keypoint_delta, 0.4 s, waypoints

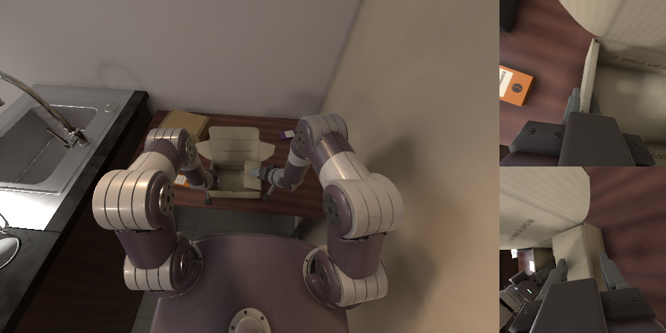R 42 751 443, -45 74 51, 84 53 -3, 62. L -178 819 451, 2 88 47, 100 0 -3, 14. Base. Head 3 57. Camera 1622, 0 84 54, 100 0 0

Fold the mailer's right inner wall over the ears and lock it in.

R456501503562555497574501497 L500510498497498504506498504 B500500500
